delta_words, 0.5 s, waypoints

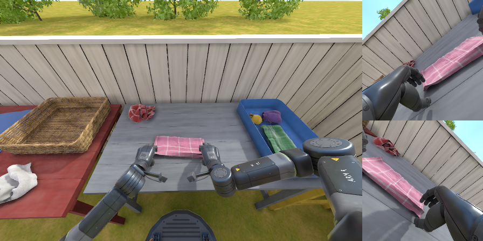R 109 564 305, -3 93 37, -7 -38 92, 43, tips 15 18 125, 21 75 126, 4 76 125, -13 76 122, -28 78 109. L -138 565 303, 3 93 37, -6 38 -92, 42, tips 15 -18 124, 21 -75 125, 4 -76 125, -12 -76 122, -28 -78 109. Base. Head 0 43. Camera 1383, 0 71 70, 100 0 0

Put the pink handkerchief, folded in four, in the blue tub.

R left 15 up 42 away 5 tipnear 9 ccw 32 tipright 4 close 1t500499500i500500500m500500500r500500500l500500500 L right 7 up 43 away 62 tipnear 9 cw 33 tipleft 4 open 1t500501500i500500500m500500500r500500500l500501500 B500500500
